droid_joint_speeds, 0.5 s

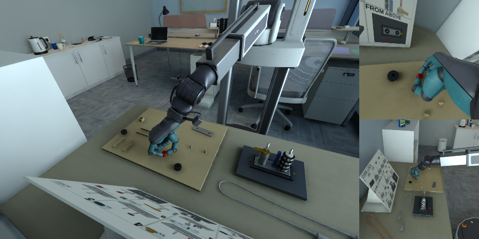R joints 10 76 160 -22 -43 49, 771 -152 20, 9 9 -99, 72 -70 0, 0, tips 18 35 104, 19 60 105, 7 31 73, -8 28 67, -17 30 58. Torso joints 690. Base. Camera 1068 87 443, -70 -40 -59, -46 89 -6

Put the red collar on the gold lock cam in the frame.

[-0.15, 0.07, -0.076, 0.11, -0.05, -0.16, 1.00, 0.000, 0.000, 0.000, 0.000, 0.000, 0.000, 0.000, 0.003, -0.006, 0.000, 0.001, -0.006, 0.000, 0.000, 0.000, 0.000, 0.000, 0.000, 0.000]
